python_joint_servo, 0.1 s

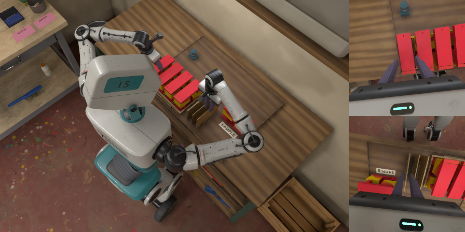R joints 90 41 -71 113 -83 108 -98, 396 -161 159, 0 -1 -100, 14 99 -1, 20. L joints 96 55 -77 124 89 -96 -119, 422 206 164, 26 -4 -97, -14 -99 0, 62. Torso joints 315. Base. Camera -222 -484 1458, 33 29 -90, 64 -77 -2
right.servo_j([1.565, 0.707, -1.234, 1.979, -1.440, 1.883, -1.709])
right.gripper.move(0.020)
left.servo_j([1.667, 0.964, -1.338, 2.170, 1.561, -1.669, -2.085])
left.gripper.move(0.062)
torso.move(0.315)
base.move(0.000, 0.000, 0.000)

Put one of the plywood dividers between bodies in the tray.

right.servo_j([1.572, 0.717, -1.255, 1.984, -1.439, 1.861, -1.715])
left.servo_j([1.671, 0.962, -1.336, 2.168, 1.565, -1.672, -2.085])
torso.move(0.313)
